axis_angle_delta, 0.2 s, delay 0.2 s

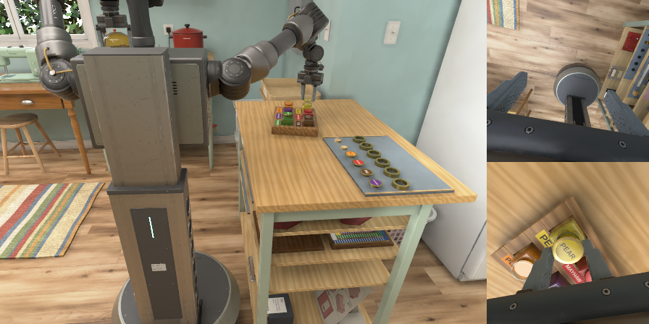R 509 -625 946, 0 0 -100, -54 -84 0, 43. L 536 236 1181, 0 0 -100, 0 -100 0, 110. Base. Camera -893 -234 1390, 87 -5 -49, -6 -100 1

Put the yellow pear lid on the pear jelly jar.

right position: 0.1 -0.2 -0.9; gripper: 4.1
left position: 0.0 0.0 0.0
base: 0.0 0.0 0.0
